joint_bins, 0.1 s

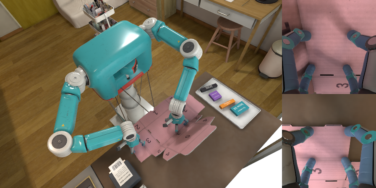R joints 74 62 -83 116 81 -74 -61, 401 -238 777, -1 -1 -100, -66 75 0, 71, tips 0 -42 123, 42 0 124, 0 43 124, -46 0 124. L joints 99 21 -104 75 104 -62 111, 485 25 775, 1 1 -100, -75 -66 -1, 81, tips 0 47 123, 46 0 123, 0 -47 123, -47 0 123. Torso joints 363. Base. Camera 741 -309 1739, -49 28 -82, 66 74 -14

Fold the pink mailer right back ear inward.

132 129 132 121 138 125 120 30 128 140 122 113 128 119 128 112 119 144 128 118 127 127 128 127 128 128 128 162 128 128 128 128 128 128 128 128 128 128 128 128 128 128 128 128
